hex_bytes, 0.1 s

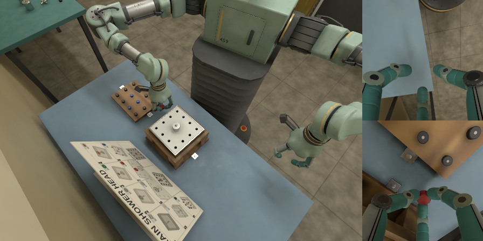R -94 769 492, 0 100 0, 59 0 81, 15, tips 0 -14 146, 14 8 146, -14 8 146. L 353 649 221, 0 100 0, 46 0 89, 39, tips 0 27 146, 24 -14 147, -24 -14 147. Base. Camera 818, -1 88 48, 100 1 0

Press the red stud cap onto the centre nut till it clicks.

7597AA6DE800800800FFF8008008008008008008008008008048017FE800800800B82800800800800800800800800800800800800
